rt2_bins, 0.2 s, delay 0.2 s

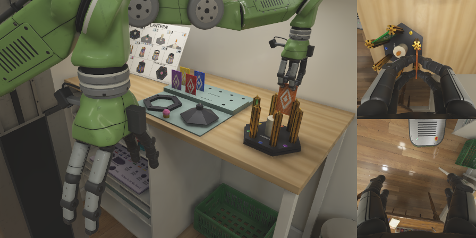R 362 -139 225, 0 0 -100, 0 100 0, 126, tips 18 -74 147, 18 74 147, -18 74 147, -18 -74 147. L 522 544 183, -1 0 -100, 29 96 0, 0, tips 18 6 145, 18 -6 145, -18 -6 145, -18 6 146. Base. Camera 586 -384 501, -40 79 -46, 89 45 1

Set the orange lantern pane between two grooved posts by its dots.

0 128 128 128 128 128 128 0 128 128 128 128 128 128 128 128 128 128 128 128 128 129 115 128 128 128 255 128 128 128 128 128 128 128 128 128 128 128 128 128 128 128
